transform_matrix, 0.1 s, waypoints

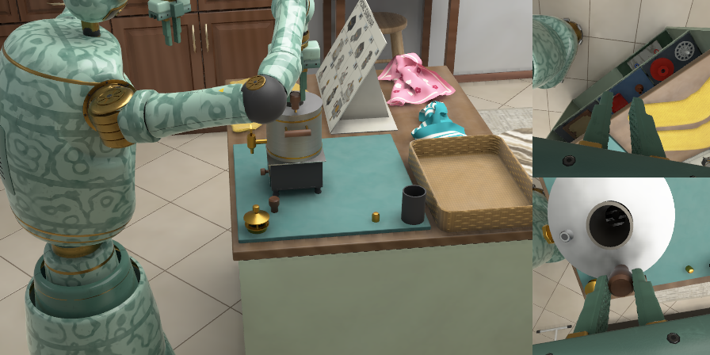R 517 -215 278, 0 1 -100, 94 -33 0, 24. L 402 330 257, -1 0 -100, 95 32 -1, 19. Base. Camera -177 -1683 1024, 33 79 -51, 91 -41 -4
right matrix: 0.334 0.942 0.003 0.517 0.942 -0.334 0.013 -0.215 0.013 -0.002 -1.000 0.278; gripper: 0.024
left matrix: -0.315 0.949 -0.008 0.402 0.949 0.315 0.000 0.330 0.003 -0.007 -1.000 0.257; gripper: 0.019
base: 0.000 0.000 0.000

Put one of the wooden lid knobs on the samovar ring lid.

right matrix: 0.346 0.938 0.002 0.518 0.938 -0.346 0.011 -0.215 0.011 -0.002 -1.000 0.274; gripper: 0.000
left matrix: -0.315 0.949 -0.007 0.402 0.949 0.315 0.000 0.330 0.003 -0.007 -1.000 0.257
